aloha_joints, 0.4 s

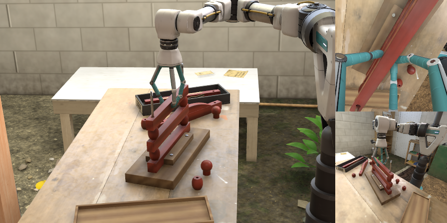R joints 93 59 -86 123 91 -92 -96, 513 -233 927, 1 2 -100, -94 34 0, 18, tips 0 -24 199, 4 10 196, -5 10 196. Torso joints 315. Base. Camera 494 1457 1612, 2 -92 -39, -100 0 -4
[1.615, 1.022, -1.496, 2.153, 1.592, -1.604, -1.668, 0.10, 0.000, -0.024, 0.199, 0.004, 0.010, 0.196, -0.005, 0.010, 0.196, 0.315, 0.000, 0.000, 0.000]

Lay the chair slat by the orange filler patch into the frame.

[1.614, 1.022, -1.496, 2.152, 1.593, -1.603, -1.669, 0.13, 0.000, -0.027, 0.198, 0.007, 0.011, 0.195, -0.008, 0.011, 0.196, 0.315, 0.000, 0.000, 0.000]
